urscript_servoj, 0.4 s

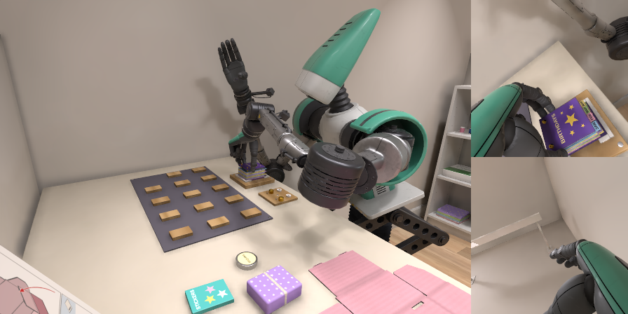R joints 47 14 0 137 88 -16 3, 451 -113 393, 27 88 39, 20 -45 87, 96, tips 15 -12 123, 21 106 124, 4 106 125, -13 107 122, -28 104 102. L joints 113 41 -77 125 91 -64 18, 424 -34 56, -4 -2 -100, -36 93 -1, 53, tips 15 -12 124, 24 -80 125, 6 -80 125, -10 -41 62, -21 -40 55. Torso joints 82. Base. Camera 578 820 362, -13 -94 -31, -99 14 -1
servoj([0.8133, 0.2390, 0.0066, 2.3949, 1.5300, -0.2856, 0.0504]) # right
rq_move(0) # right
set_thumb([0.015, -0.012, 0.123]) # right
set_index([0.021, 0.106, 0.124]) # right
set_middle([0.004, 0.106, 0.125]) # right
set_ring([-0.013, 0.107, 0.122]) # right
set_little([-0.028, 0.104, 0.102]) # right
servoj([1.9761, 0.7169, -1.3414, 2.1853, 1.5847, -1.1207, 0.3143]) # left
rq_move(114) # left
set_thumb([0.015, -0.012, 0.124]) # left
set_index([0.024, -0.080, 0.125]) # left
set_middle([0.006, -0.080, 0.125]) # left
set_ring([-0.010, -0.041, 0.062]) # left
set_little([-0.021, -0.040, 0.055]) # left
set_torso([0.082])
set_base([0.000, 0.000, 0.0000])

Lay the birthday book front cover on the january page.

servoj([1.9714, 0.7176, -1.3447, 2.1867, 1.5777, -1.1176, 0.3143]) # left
rq_move(111) # left
set_thumb([0.015, -0.011, 0.124]) # left
set_index([0.024, -0.081, 0.125]) # left
set_middle([0.007, -0.082, 0.125]) # left
